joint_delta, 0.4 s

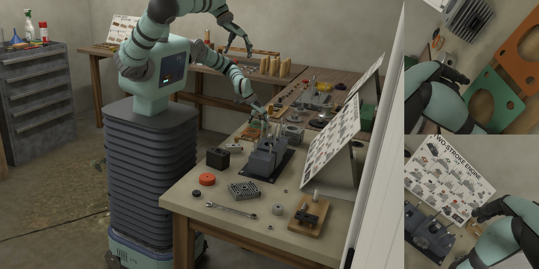R joints 137 51 -81 110 -116 106 -124, 405 -7 420, 0 0 -100, 100 0 0, 81, tips 13 -10 103, 18 89 104, 3 90 105. L joints 16 67 -32 131 49 -90 88, 405 305 24, -1 12 -99, -100 -7 0, 61, tips 13 11 103, 13 -89 104, 5 -37 62. Torso joints 235. Base. Camera 979 -1270 694, -45 79 -41, 86 50 3

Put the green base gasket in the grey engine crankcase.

L497497497494490510494499t500497501i500502501m500500500
